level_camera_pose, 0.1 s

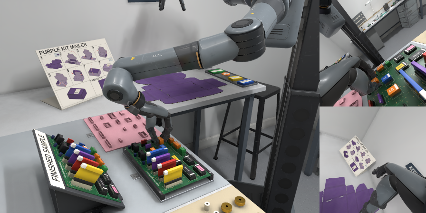R 64 103 1462, 0 100 0, -96 0 28, 96, tips 17 -13 122, 29 106 123, 6 107 125, -18 107 121. L 1 435 737, 8 100 1, -87 8 -48, 8, tips 17 -35 124, 25 -60 124, 6 -59 124, -14 -42 56. Base. Camera 1342, 0 41 91, 100 0 0
R516526615500600500404500528096t500500500i500500500m500500500r500500500 L500609434508600501413508452008t500500500i500500500m500500500r500500500 B500500500

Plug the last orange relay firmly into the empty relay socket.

L500609434506600502412506453000t502487496i499507498m500506498r500501501
